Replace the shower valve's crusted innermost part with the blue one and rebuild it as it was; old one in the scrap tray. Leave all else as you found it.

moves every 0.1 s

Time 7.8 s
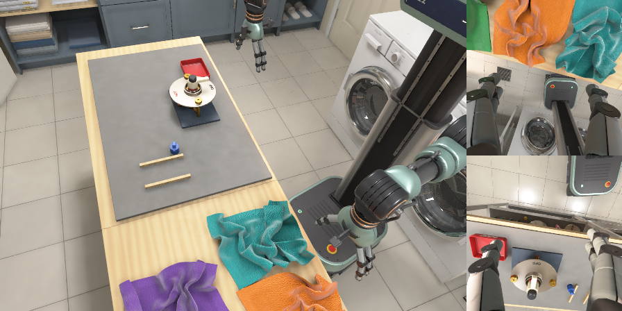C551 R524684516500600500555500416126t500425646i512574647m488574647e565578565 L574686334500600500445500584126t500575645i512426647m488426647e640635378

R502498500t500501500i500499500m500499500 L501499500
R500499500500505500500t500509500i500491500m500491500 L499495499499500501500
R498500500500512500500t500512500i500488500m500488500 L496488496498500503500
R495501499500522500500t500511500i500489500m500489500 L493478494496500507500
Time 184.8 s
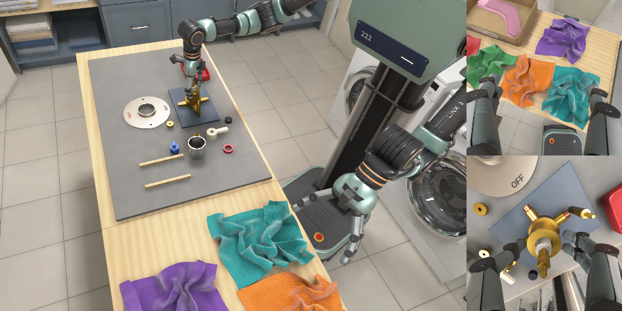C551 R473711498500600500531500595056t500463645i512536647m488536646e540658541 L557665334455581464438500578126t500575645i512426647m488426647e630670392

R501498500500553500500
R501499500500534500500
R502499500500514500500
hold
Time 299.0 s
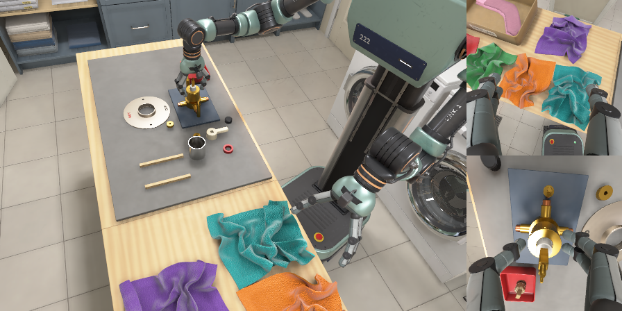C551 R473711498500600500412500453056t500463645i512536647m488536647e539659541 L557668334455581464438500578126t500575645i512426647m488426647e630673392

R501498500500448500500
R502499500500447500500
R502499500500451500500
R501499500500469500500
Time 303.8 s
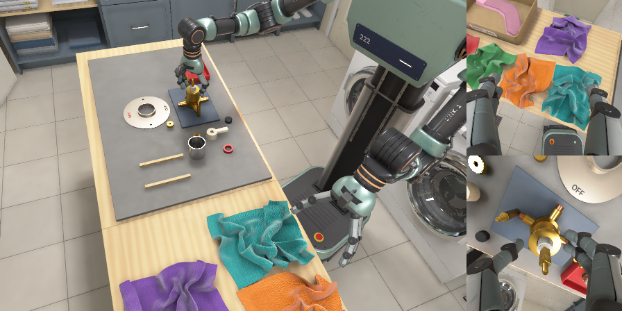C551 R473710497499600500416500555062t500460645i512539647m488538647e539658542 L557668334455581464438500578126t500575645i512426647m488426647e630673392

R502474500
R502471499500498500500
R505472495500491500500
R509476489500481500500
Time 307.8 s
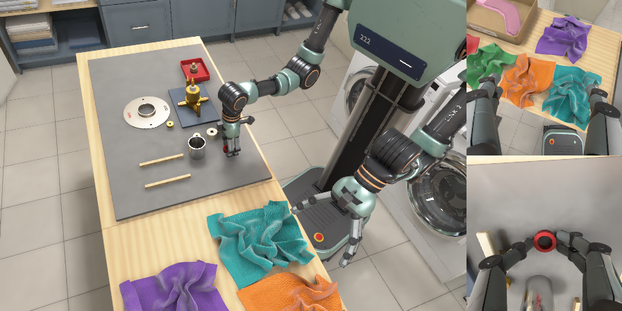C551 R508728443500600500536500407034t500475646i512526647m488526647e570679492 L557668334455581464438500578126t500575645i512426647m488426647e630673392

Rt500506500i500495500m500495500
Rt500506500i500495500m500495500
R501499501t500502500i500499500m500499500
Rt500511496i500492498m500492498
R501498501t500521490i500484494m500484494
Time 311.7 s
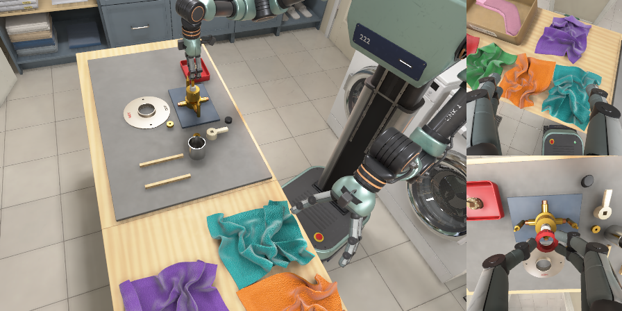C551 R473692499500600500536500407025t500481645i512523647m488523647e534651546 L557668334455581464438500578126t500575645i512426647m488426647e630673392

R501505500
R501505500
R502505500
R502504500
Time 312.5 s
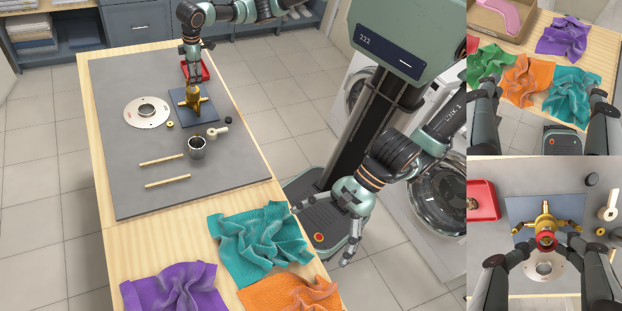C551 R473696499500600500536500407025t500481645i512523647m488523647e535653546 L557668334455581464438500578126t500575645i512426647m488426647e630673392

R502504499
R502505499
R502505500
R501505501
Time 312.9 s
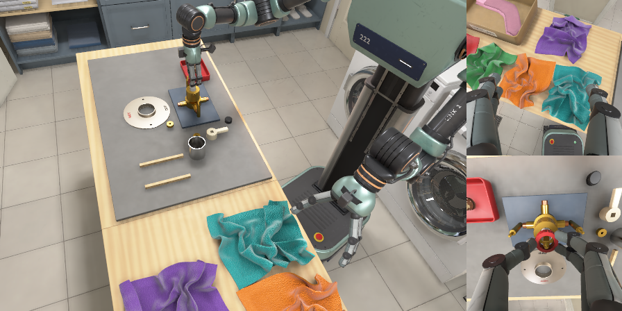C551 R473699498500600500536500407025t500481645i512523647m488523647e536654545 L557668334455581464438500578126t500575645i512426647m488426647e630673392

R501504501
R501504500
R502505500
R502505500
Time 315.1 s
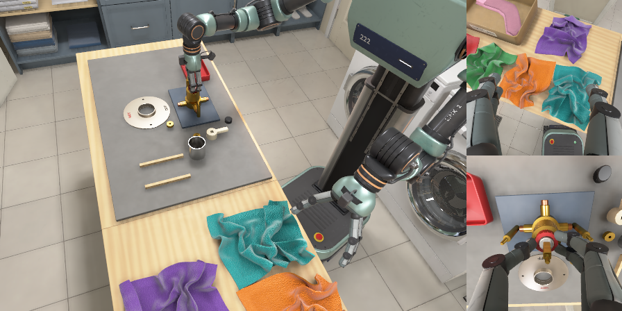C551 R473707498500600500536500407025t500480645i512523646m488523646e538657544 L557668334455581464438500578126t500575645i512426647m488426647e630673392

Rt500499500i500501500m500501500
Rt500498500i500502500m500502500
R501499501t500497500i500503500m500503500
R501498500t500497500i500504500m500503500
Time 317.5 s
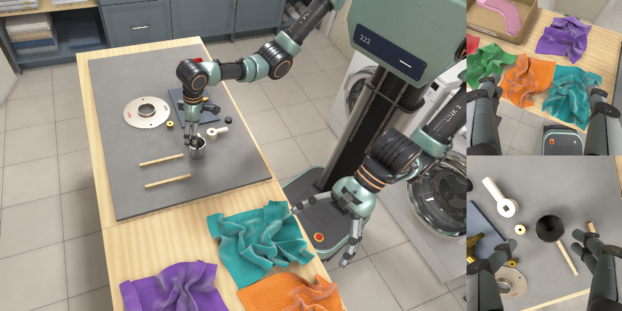C551 R479708439500600501489501401085t500448646i512551646m488550647e542665485 L557668334455582464438500578126t500575645i512426647m488426647e630673392

R506505493
hold
R501499501500500500500
hold
R501499501t500505500i500495500m500496500
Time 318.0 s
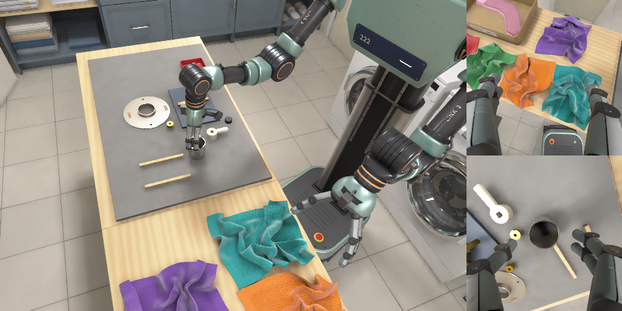C551 R480710437500600500487500401085t500448646i512551646m488550647e544665484 L557668334455581464438500578126t500575645i512426647m488426647e630673392

R501502501t500506500m500495500
R502505501i500495500
R502509501i500495500m500495500
R502512501i500495500m500495500
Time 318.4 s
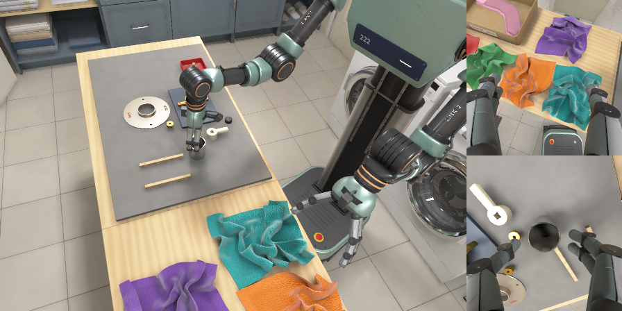C551 R481713437500600500487500401074t500454646i512545646m488545647e544665484 L557668334455581464438500578126t500575645i512426647m488426647e630673392

R502515501t500501500i500495500m500495500
R501516501t500502500i500495500m500495500
R501515501t500503500i500495500m500495500
R501513501t500504500i500495500m500495500
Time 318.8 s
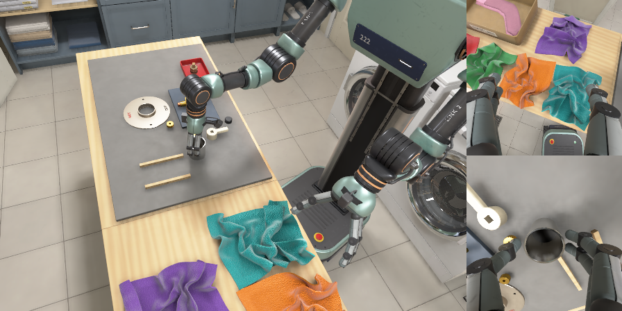C551 R481719437500600500487500401066t500456646i512539646m488539647e545666484 L557668334455581464438500578126t500575645i512426647m488426647e630673392

R501510501t500505500i500495500m500495500
R501507500t500505500i500495500m500495500
Rt500505500i500495500m500495500
Rt500505500i500495500m500495500
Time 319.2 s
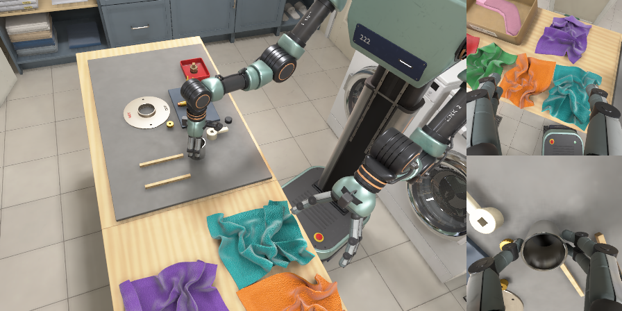C551 R481722437500600500487500401057t500461646i512535647m488535647e545666484 L557668334455581464438500578126t500575645i512426647m488426647e630673392

R501499501t500505500i500495500m500495500
Rt500500499i500499500m500499500
Rt500507499i500495499m500495499
Rt500515497i500490498m500489498
Rt500522495i500485496m500485496
Ri500485497
R500499501t500521495i500484496m500483496
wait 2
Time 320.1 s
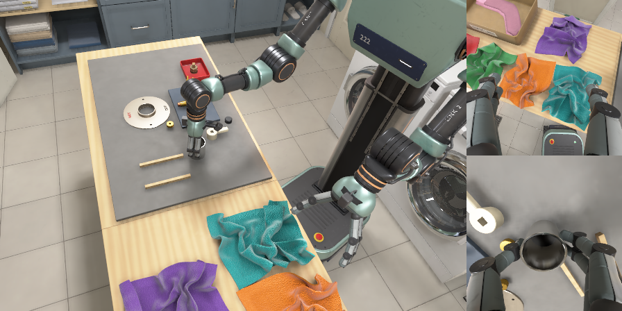C551 R481722437500600500487500401050t500464645i512532646m488532646e545666484 L557668334455581464438500578126t500575645i512426647m488426647e630673392

Ri500484497
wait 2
R500498501
hold
R501498500
R501497500
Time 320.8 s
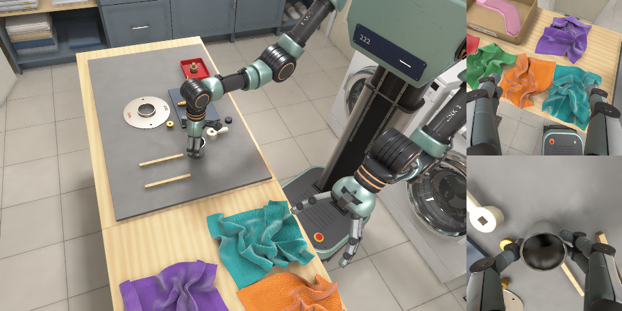C551 R480722437500600500487500401050t500464645i512531646m488532646e545666484 L557668334455582464438500578126t500575645i512426647m488426647e630673392

hold
R501496501
hold
R501497501
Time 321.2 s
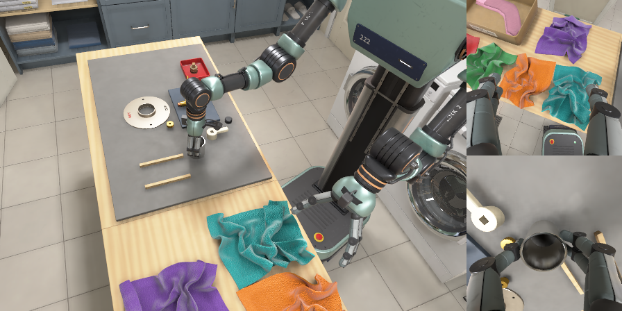C551 R480721437500600500487500401050t500464645i512531646m488532646e545666484 L557668334455581464438500578126t500575645i512426647m488426647e630673392

R501497501
R501496500
R501496500
R501496500
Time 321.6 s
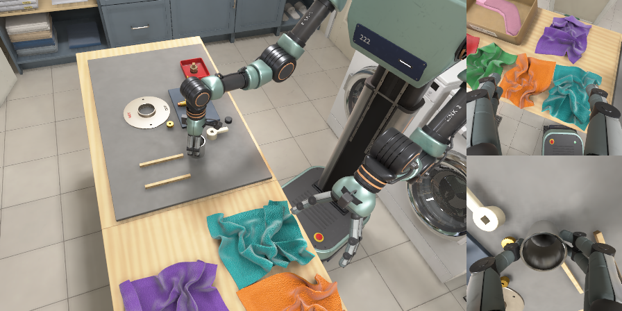C551 R481721437500600500487500401050t500464645i512531646m488532646e545666484 L557668334455581464438500578126t500575645i512426647m488426647e630673392

R501496501
R501496501
R501496501
R501496501
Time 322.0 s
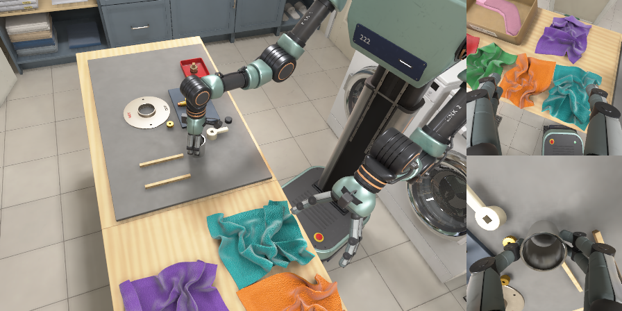C551 R481720437500600500487500401050t500464645i512531646m488532646e545666484 L557668334455581464438500578126t500575645i512426647m488426647e630673392

R501496501
R501496500
R501496500
R501496500
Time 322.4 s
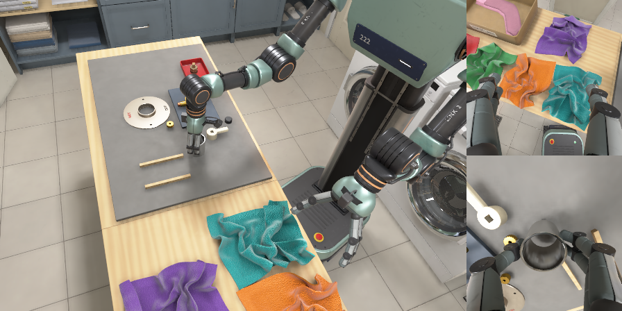C551 R480718437500600500487500401050t500464645i512531646m488532646e545666484 L557668334455581464438500578126t500575645i512426647m488426647e630673392

R501496501
R501496501
R501496501
R501496501
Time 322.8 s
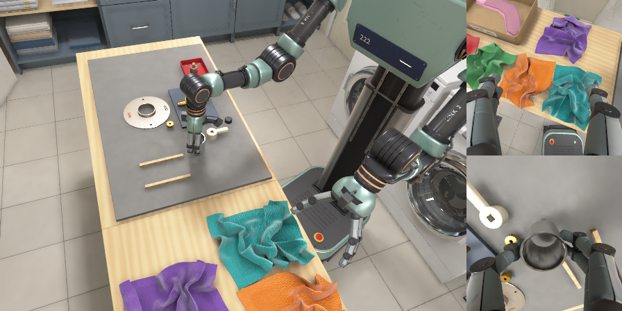C551 R481717437500600500487500401050t500464645i512531646m488532646e545666484 L557668334455581464438500578126t500575645i512426647m488426647e630673392

R501496501
R501496500
R501496500
R501496500
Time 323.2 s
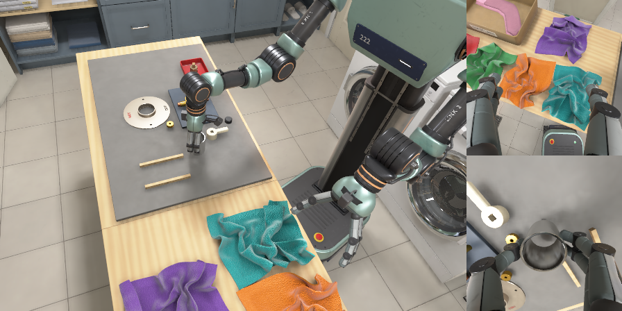C551 R481716437500600500487500401050t500464645i512531646m488532646e545666484 L557668334455581464438500578126t500575645i512426647m488426647e630673392

R501496501
R501496501
hold
R501497501
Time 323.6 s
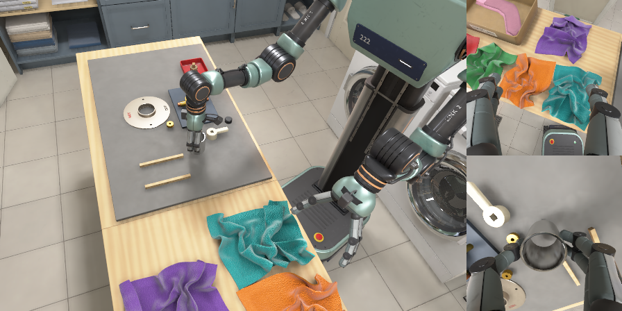C551 R481715437500600500487500401050t500464645i512531646m488532646e545666484 L557668334455581464438500578126t500575645i512426647m488426647e630673392

R501496501
R501496500
R501496500
hold
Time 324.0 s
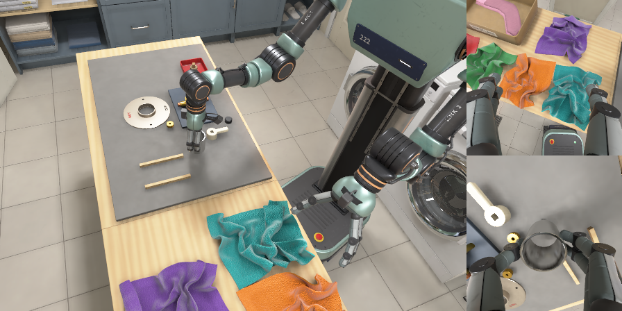C551 R481714437500600500487500401050t500464645i512531646m488532646e544666484 L557668334455581464438500578126t500575645i512426647m488426647e630673392

R501497501
R501497501
R501497501
R502497502
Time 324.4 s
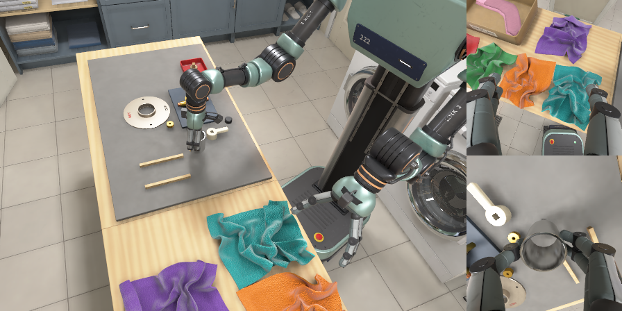C551 R481714437500600500487500401050t500464645i512531646m488532646e544666484 L557668334455581464438500578126t500575645i512426647m488426647e630673392

R508497508
R516498516
R525498526
R530498535
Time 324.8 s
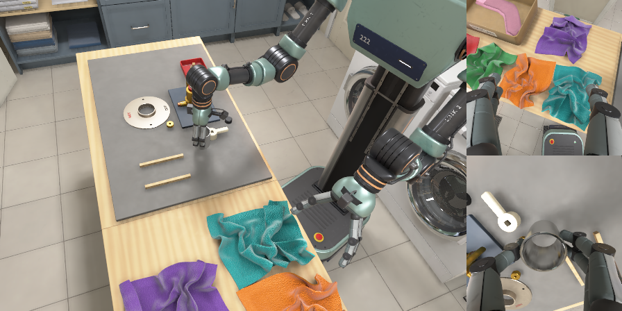C551 R486713443500600500487500401050t500464645i512531646m488532646e549671490 L557668334455582464438500578126t500575645i512426647m488426647e630673392

R532498544
R529496550
R520490553500501499500
R509482554
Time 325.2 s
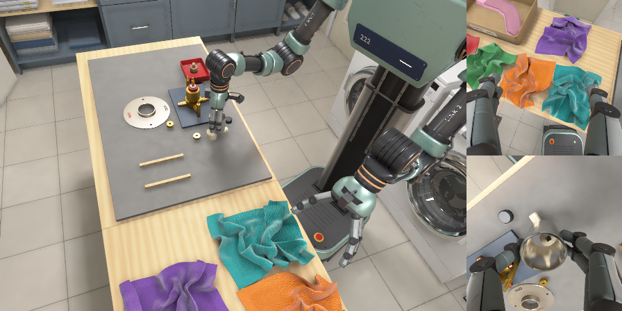C551 R498711462499600500487500401050t500464645i512531646m488532646e556677511 L557668334455581464438500578126t500575645i512426647m488426647e630673392

R495469553
R483456552
R471445547
R463441542
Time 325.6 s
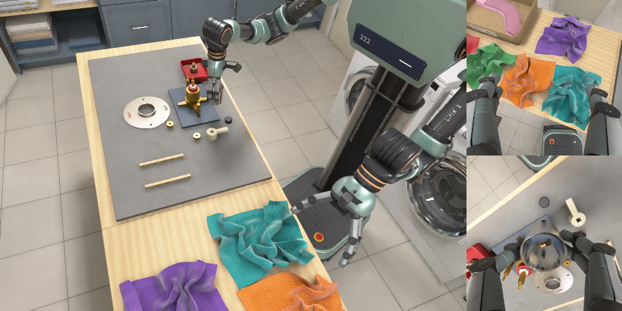C551 R492695484500600500486500401050t500464645i512531646m488532646e543663539 L557668334455581464438500578126t500575645i512426647m488426647e630673392

R459454535
R460474528
R466493521
R476508514
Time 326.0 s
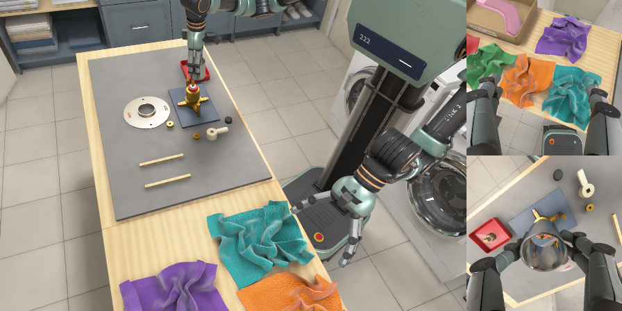C551 R476683496501600500486500401050t500464645i512531646m488532646e532648547 L557668334455581464438500578126t500575645i512426647m488426647e630673392

R488521508
R497528503
R502529500
R503525499
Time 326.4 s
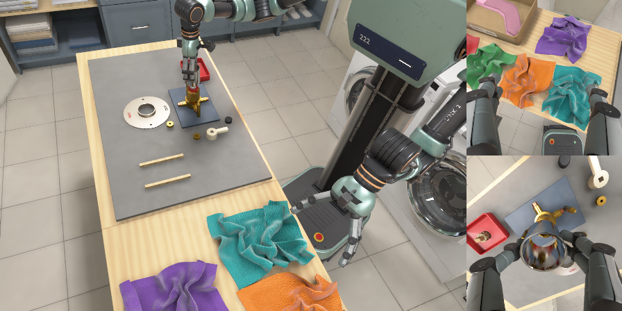C551 R472694498501600500486500401050t500464645i512531646m488532646e534652545 L557668334455581464438500578126t500575645i512426647m488426647e630673392

R502514500
R502505500
hold
hold
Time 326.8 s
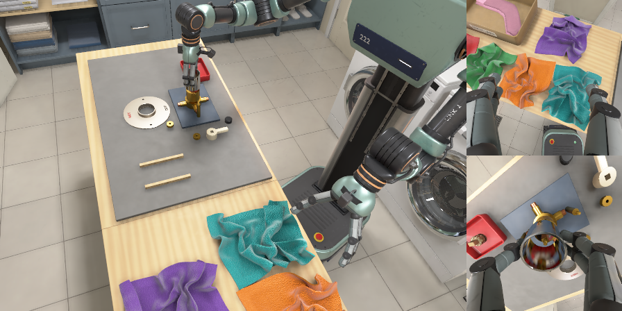C551 R472698498500600500486500401050t500464645i512531646m488532646e535654545 L557668334455582464438500578126t500575645i512426647m488426647e630673392

hold
hold
hold
hold
R502498500
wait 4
R502499498
R502500497
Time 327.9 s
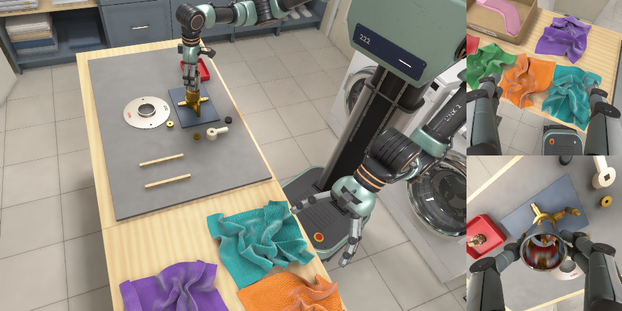C551 R473698498500600500486500401050t500464645i512531646m488532646e536654545 L557668334455581464438500578126t500575645i512426647m488426647e630673392

R502501497
R502502499
R502503499
R502504500
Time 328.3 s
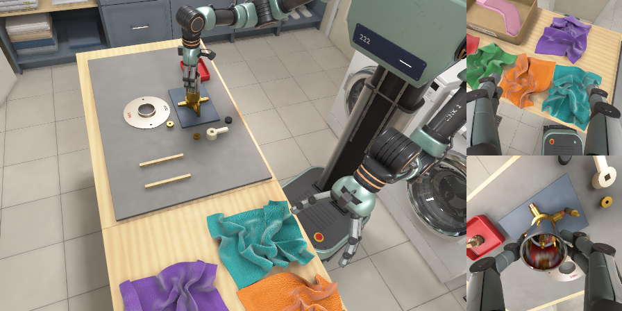C551 R473700497500600500486500401050t500464645i512531646m488532646e536655544 L557668334455581464438500578126t500575645i512426647m488426647e630673392

R502505500
R502505500
R502504500501499501500
R501504500
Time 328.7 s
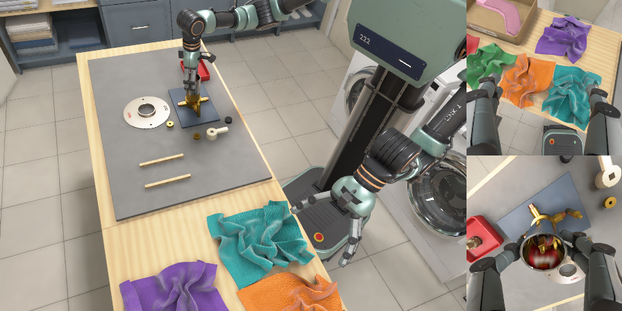C551 R473702497500600501487501401050t500464645i512531646m488532646e537656543 L557668334455581464438500578126t500575645i512426647m488426647e630673392

R501504500
R502504500
R502504500
R502504500
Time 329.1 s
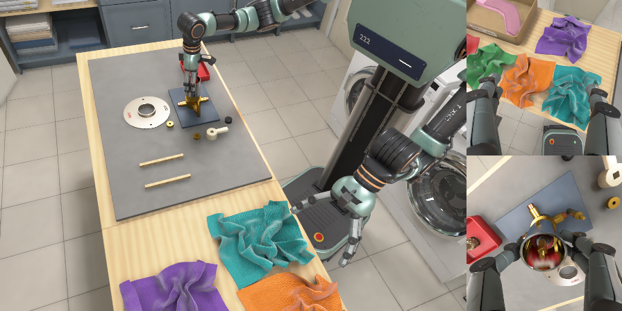C551 R473705497500600501487501401050t500464645i512531646m488532646e538657542 L557668334455581464438500578126t500575645i512426647m488426647e630673392

R501504500
R501505501
R501505500
R502504500
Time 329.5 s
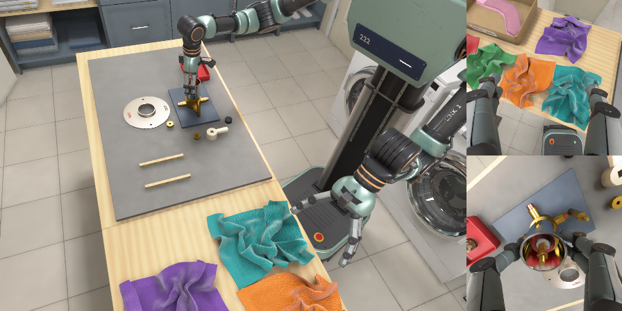C551 R473707497500600501487501401050t500464645i512531646m488532646e538658542 L557668334455581464438500578126t500575645i512426647m488426647e630673392

R502504500
R502504500
R501504500
R501504500
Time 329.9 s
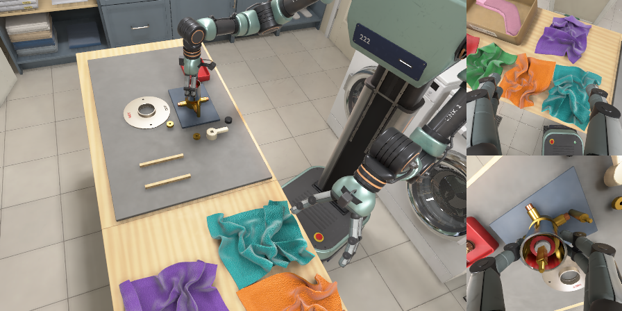C551 R473709497500600501487501401050t500464645i512531646m488532646e539659541 L557668334455581464438500578126t500575645i512426647m488426647e630673392

R501505500
R502505500
R502504500
R502503500
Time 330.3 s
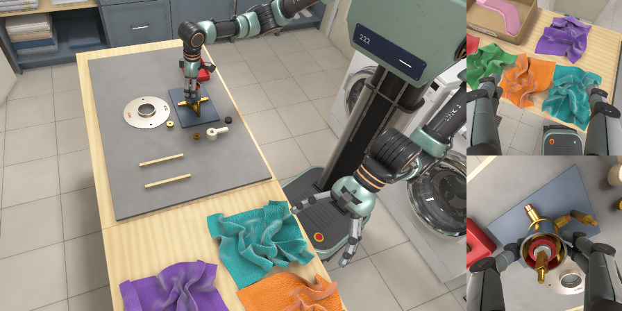C551 R473712497500600501487501401050t500464645i512531646m488532646e540660540 L557668334455582464438500578126t500575645i512426647m488426647e630673392

R501502500
R501501500
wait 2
R502501501t500511498i500491498m500491498
Rt500501500i500499500m500499500
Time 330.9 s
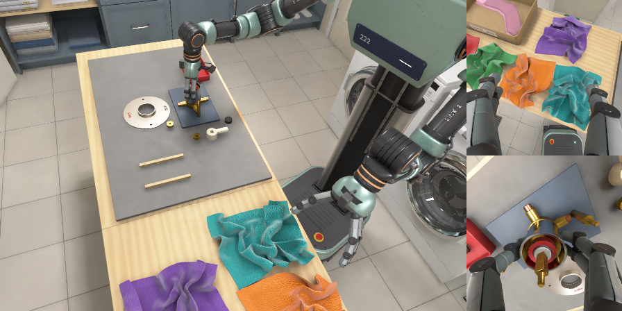C551 R473713497500600501487501401051t500464645i512532646m488532646e540660540 L557668334455581464438500578126t500575645i512426647m488426647e630673392

Rt500499500i500501500m500501500
R501500500t500498500i500503500m500503500
R501499500t500497500i500504500m500504500
Rt500493500i500509500m500509500
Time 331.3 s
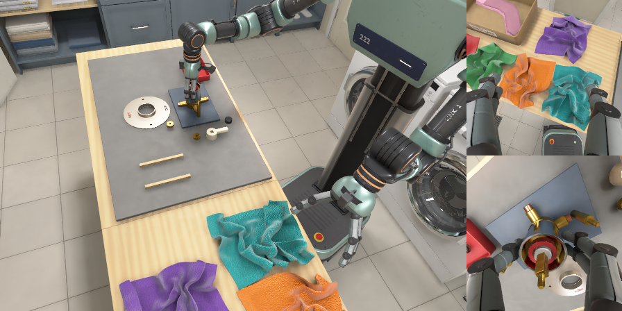C551 R473713497500600501487501401057t500460645i512535646m488535646e540660540 L556668334455582464438500578126t500575645i512426647m488426647e630673392

R502497500t500485500i500517500m500516500
R502495500i500517500m500517500
R501488500m500512500
R501480500
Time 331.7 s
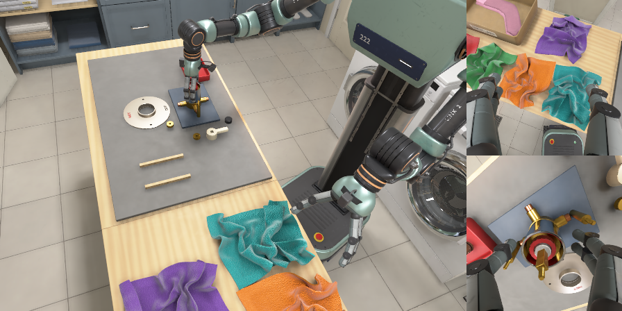C551 R473711497500600501487501401086t500447645i512551647m488551647e539660541 L557668334455581464438500578126t500575645i512426647m488426647e630673392

R501475500
R501474500
R497478496499497500500
R491483492500493500500
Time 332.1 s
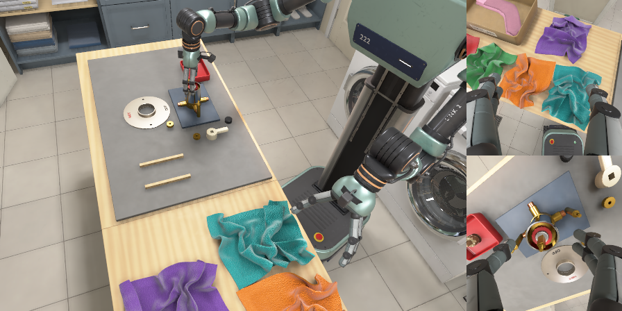C551 R472701496499600500490500401089t500446645i512553646m488552647e537656542 L557668334455581464438500578126t500575645i512426647m488426647e630673392

R484490485500490499500
R479496480500488500500
R475503477500487500500
R474508477500487500500
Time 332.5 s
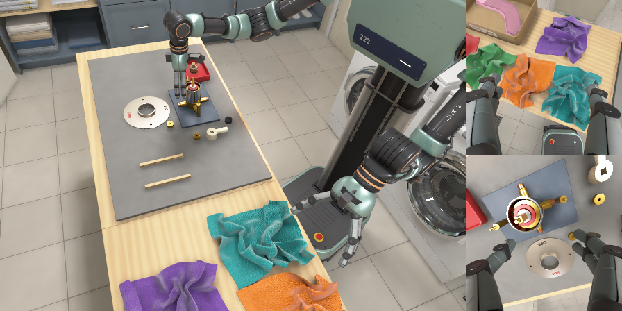C551 R462701488501600500507500400089t500446645i512553646m488552647e531658528 L556668334455582464438500578126t500575645i512426647m488426647e630673392

R475515477500487500500
R477521479500488501500
R482525483500489501500
R487525488500491501500
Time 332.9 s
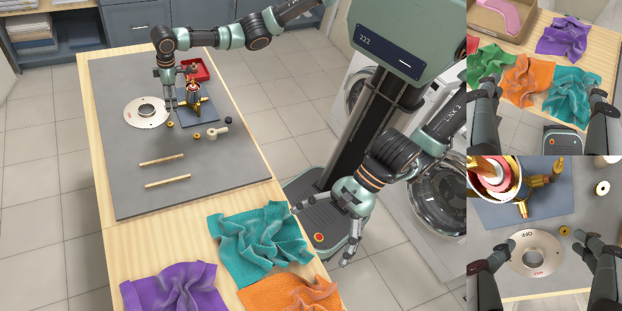C551 R453710480501600500524500403089t500446645i512553646m488552647e527656512 L557668334455581464438500578126t500575645i512426647m488426647e630673392

R494523494500494501500
R499519499
R501510501
R502503501
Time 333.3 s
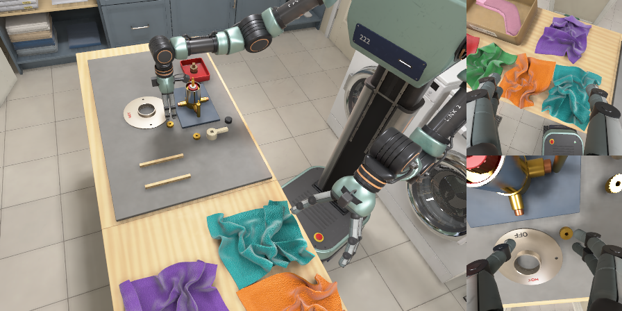C551 R452717479501600500527500404089t500446645i512553646m488552647e526655508 L557668334455581464438500578126t500575645i512426647m488426647e630673392

hold
hold
B500499500
B500491504
B501476510
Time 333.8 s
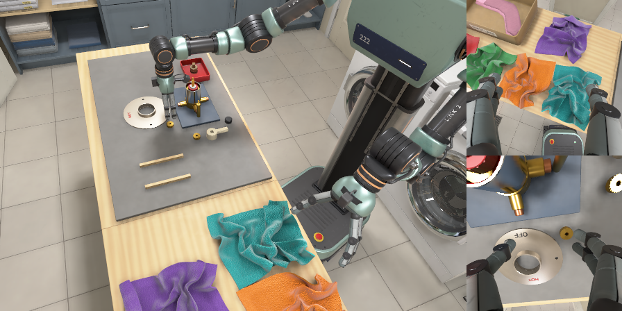C551 R451716479500600500527500404089t500446645i512553646m488552647e526655508 L557668334455581464438500578126t500575645i512426647m488426647e630673393

B502460517
B503448521
B503443523
B503446522
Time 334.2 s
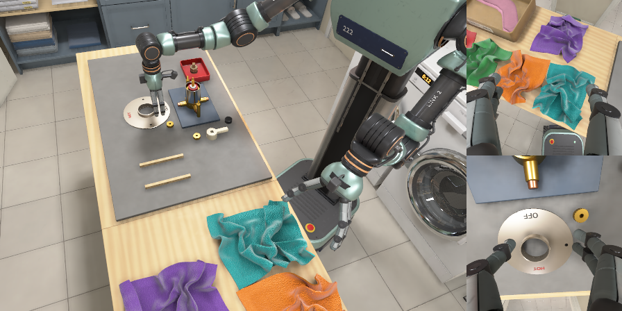C551 R441716483500600500532500405089t500446645i512553646m488552647e511655516 L553668342456581462434500575126t500575645i512426647m488426647e621673407

B502456519
B501471513
hold
R505496497
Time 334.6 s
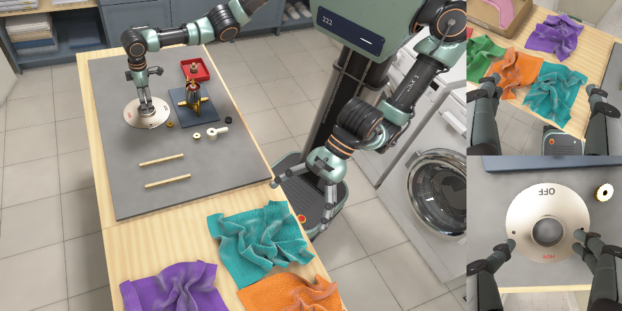C551 R428717486501600500536500407089t500446645i512553646m488552647e501655521 L547668352459582459431501572126t500575645i512426647m488426647e616673416

hold
hold
hold
hold
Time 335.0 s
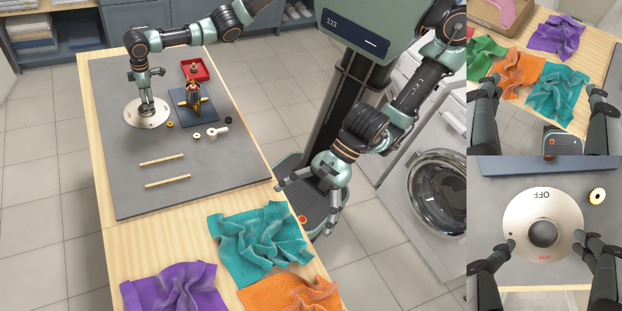C551 R430716485500600500536500407089t500446645i512553646m488552647e501655521 L549668350458581460431500572126t500575645i512426647m488426647e616673415

hold
hold
hold
hold
